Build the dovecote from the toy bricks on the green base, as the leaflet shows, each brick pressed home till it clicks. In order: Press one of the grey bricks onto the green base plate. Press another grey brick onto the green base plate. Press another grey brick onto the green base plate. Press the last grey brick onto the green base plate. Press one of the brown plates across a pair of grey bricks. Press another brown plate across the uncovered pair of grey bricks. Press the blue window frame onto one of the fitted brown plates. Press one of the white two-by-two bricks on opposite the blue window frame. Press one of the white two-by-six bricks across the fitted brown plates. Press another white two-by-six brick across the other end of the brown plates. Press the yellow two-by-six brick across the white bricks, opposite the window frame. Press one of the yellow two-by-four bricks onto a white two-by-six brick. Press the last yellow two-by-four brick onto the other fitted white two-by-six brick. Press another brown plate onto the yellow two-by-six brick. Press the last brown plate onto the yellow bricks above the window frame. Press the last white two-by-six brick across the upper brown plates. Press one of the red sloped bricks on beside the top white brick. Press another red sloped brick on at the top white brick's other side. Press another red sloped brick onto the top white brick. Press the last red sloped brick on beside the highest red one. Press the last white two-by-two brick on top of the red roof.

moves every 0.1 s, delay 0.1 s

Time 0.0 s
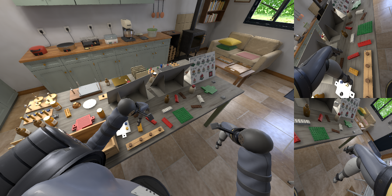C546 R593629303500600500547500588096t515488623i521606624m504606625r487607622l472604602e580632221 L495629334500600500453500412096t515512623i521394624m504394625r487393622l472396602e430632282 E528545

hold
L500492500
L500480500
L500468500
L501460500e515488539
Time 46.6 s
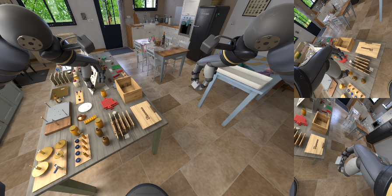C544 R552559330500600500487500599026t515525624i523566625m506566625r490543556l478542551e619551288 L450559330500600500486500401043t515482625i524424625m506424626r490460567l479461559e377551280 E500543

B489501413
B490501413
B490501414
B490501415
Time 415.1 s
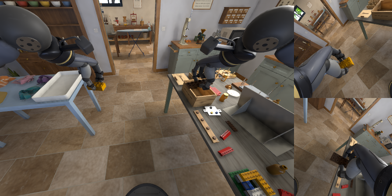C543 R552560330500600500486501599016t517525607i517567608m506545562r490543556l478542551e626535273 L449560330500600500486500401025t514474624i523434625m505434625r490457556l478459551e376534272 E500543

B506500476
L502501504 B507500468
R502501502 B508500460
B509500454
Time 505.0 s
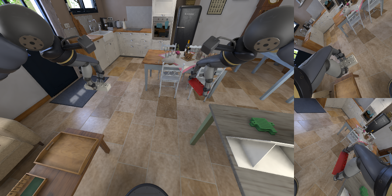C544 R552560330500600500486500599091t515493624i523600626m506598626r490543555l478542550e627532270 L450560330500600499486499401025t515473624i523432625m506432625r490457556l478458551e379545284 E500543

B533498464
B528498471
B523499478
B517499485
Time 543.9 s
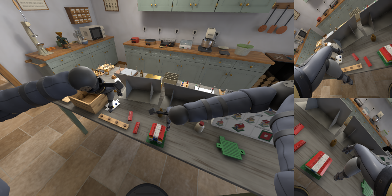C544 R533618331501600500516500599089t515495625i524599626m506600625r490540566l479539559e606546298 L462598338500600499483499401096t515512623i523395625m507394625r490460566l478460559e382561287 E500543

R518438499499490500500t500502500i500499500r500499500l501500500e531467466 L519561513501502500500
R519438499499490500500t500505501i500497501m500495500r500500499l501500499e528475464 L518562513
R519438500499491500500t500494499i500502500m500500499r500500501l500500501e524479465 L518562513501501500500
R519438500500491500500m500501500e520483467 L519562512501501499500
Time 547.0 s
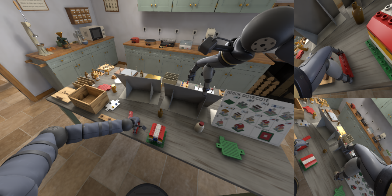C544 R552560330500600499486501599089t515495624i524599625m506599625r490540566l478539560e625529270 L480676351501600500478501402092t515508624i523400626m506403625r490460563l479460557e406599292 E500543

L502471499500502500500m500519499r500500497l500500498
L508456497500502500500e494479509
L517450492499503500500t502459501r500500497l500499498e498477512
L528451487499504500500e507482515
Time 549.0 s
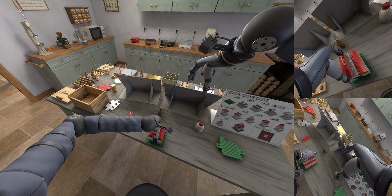C544 R552560330500600499486501599089t515495624i524599625m506599625r490540566l478539560e625529270 L515651335503600500466501406092t515508624i523400626m506403625r490457556l478458551e425595303 E500543

hold
hold
hold
L499502499500501498500
L499502500500501496500
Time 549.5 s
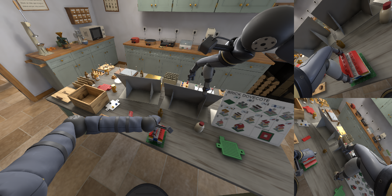C544 R552560330500600499486501599089t515495624i524599625m506599625r490540566l478539560e625529270 L515651335504600500467501406092t515509624i523400626m506403625r490457556l478458551e424595303 E500543

L499502500500500498500
L500502499t500458501m500518499
L500505499500500501500
L500508499
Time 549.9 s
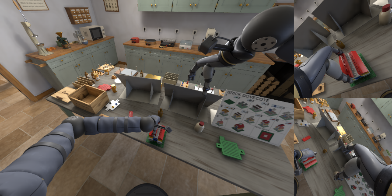C544 R552560330500600499486501599089t515495624i524599625m506599625r490540566l478539560e625529270 L515651335506600500466502406092t515509624i523400626m506403625r490457556l478458551e424596302 E500543

L500509499
hold
L499507500
L499506500
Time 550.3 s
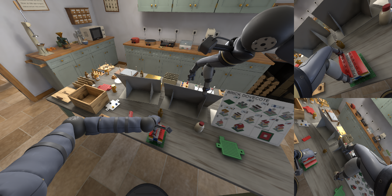C543 R552560330500600499486501599089t515495624i524599625m506599625r490540566l478539560e626529271 L515651335506600500467502406092t515509624i523400626m506403625r490457556l478458551e424596303 E500543

L499505500
L499504500
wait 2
L500501500t500479503i500508502m500509500
L500499500t500499500i500499500m500500501
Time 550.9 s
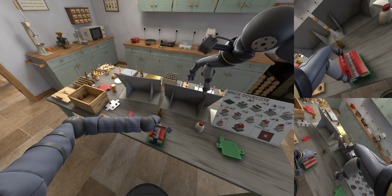C544 R552560330500600499486501599089t515495624i524599625m506599625r490540566l478539560e625529270 L515651335506600500467502406092t515509624i523400626m506403625r490457556l478458551e424596303 E500543

Lt500501500i500498500m500499500
Lt500502500m500497500
L499498499t500502500m500497500
L499496499t500502500m500496500e499494502
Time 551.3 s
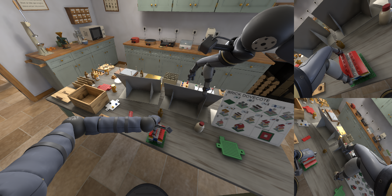C544 R551560330500600499486501599089t515495624i524599625m506599625r490540566l478539560e625529270 L515651335506600500466502406096t515512623i523399626m506400625r490457556l478458551e424596302 E500543

L500491500
L500486500
L500484500i500497499m500496500r500501502l500501501
L500485500t500499501i501495499r500502506l501502505
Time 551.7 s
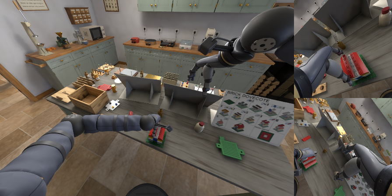C544 R551560330500600499486501599089t515495624i524599625m506599625r490540566l478539560e625529270 L515647335506600500466502406096t515514622i523400626m506397625r490457556l478458551e423593303 E500543

L500490500r500501504l501501504
Li501496499r500503504l500500504
L500500500r500502504l500501504
Ll501501504
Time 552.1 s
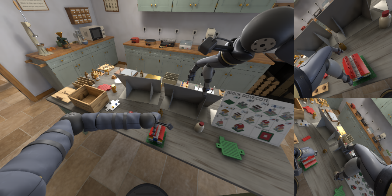C544 R551560330500600499486501599089t515495624i524599625m506599625r490540566l478539560e625529270 L515644335506600500466502406096t515513623i524395624m506394626r490460562l478460556e423592304 E500543

hold
Lr500500502
L500500499l500500501
Lr500499501
Lr500499501
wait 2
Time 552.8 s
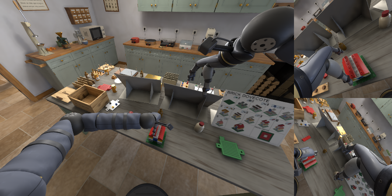C544 R551560330500600499486501599089t515495624i524599625m506599625r490540566l478539560e625529270 L515644334506600500466502406096t514513623i524396625m506394626r490460566l479461560e423592304 E500543

Lt506497501i500496499
Lt534476502i501486493m500491499r500501505l500500501
Lt557445489i502476487m500481495r498491534l499499516
Lt553420469i502472481m499467487r494449553l493478540
Lt515412454i502476480m498464480r493405531l482435536
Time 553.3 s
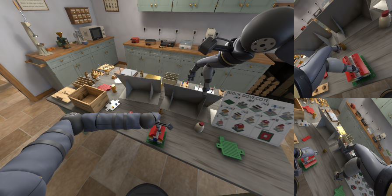C544 R551560330500600499486501599089t515495624i524599625m506599625r490540566l478539560e625529270 L515644334506600500466502406084t562477620i525376615m506380623r490459589l478462570e423592304 E500543

Lt487436462m499479487r495412501l481421509
Lm499490491r499450482l487441485
Lt488491496i499500499m500499498l497477485
Lt496506506i493519515m499519512r500506504l500495496
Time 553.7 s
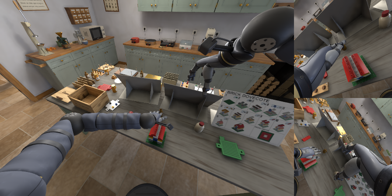C544 R551560330500600499486501599089t515495624i524599625m506599625r490540566l478539560e625529270 L515644334506600500466502406028t561400576i526362603m504351606r483362604l460380588e423592304 E500543

Lt493521512i490551525m499567518r502548516l501515510
Lt482534511i493576519m501597486r505588494l510559513
Lt470542500i498568506m502579458r506582461l517578484
Lt472534492m503537457r505545448l514560463
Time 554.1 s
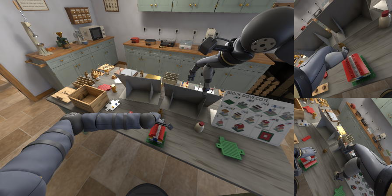C544 R551560330500600499486501599089t515495624i524599625m506599625r490540566l478539560e625529270 L515644334506600500466502406000t541432589i517435628m505448599r488449600l467439599e423592304 E500543

Lt481522495i501516496r502511466l510523464
Lt492509496i500506498m500502493l504503484
Lt498502499m500501495l501500494
L500502499500500501500t498503498i500503499m500500496l500499496
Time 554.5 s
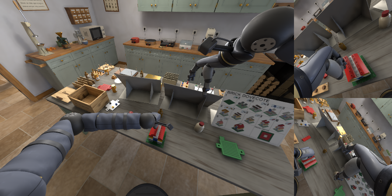C544 R551560330500600499486501599089t515495624i524599625m506599625r490540566l478539560e625529270 L515644334506600500466502406000t523453582i517452624m506457577r490459567l478462563e423592304 E500543

L499506498500500503500i500501500l500499497
L499509497500500504500i500501500
L499508497500500503500t499501499i500499500
L499508498500500502500
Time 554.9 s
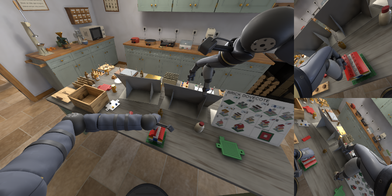C544 R551560330500600499486501599089t515495624i524599625m506599625r490540566l478539560e625529270 L515647333501600500466500406000t521456581i517453624m506456574r490460566l478461560e425593304 E500543

L499509500
L500509501500500501500
L499512501i499495502
L499515502
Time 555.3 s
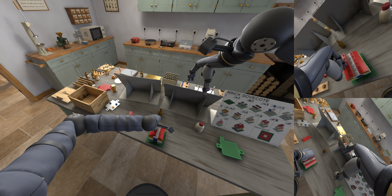C543 R552560330500600499486501599089t515495624i524599625m506599625r490540566l478539560e626530271 L515648335501600501466501406000t521457581i518457623m506456574r490460566l478461560e426594304 E500543

L499518502
L498520502i499494502e501504499
L498522501i498489504
L498524500i498487505
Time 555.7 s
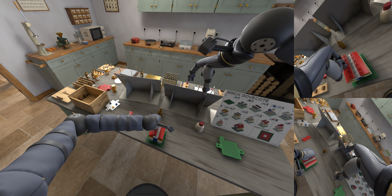C543 R552560331500600499486501599089t515495624i524599625m506599625r490540566l478539560e626530271 L516649337501600501466502406000t521457581i519463620m506456574r490460566l478461560e426593305 E500543

Li497484506
L497518495i497483506
L496508492
L496499492i496481507
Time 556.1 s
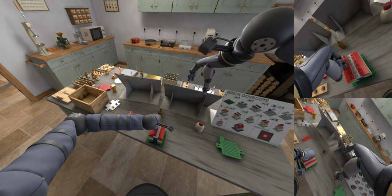C543 R552560330500600499486501599089t515495624i524599625m506599625r490540566l478539560e626530271 L515649336501600500466501406000t521457581i518458622m506456574r490460566l478461560e426593305 E500543

L497491495i497481505
L499488497
Li499492502
L500497499i501504499
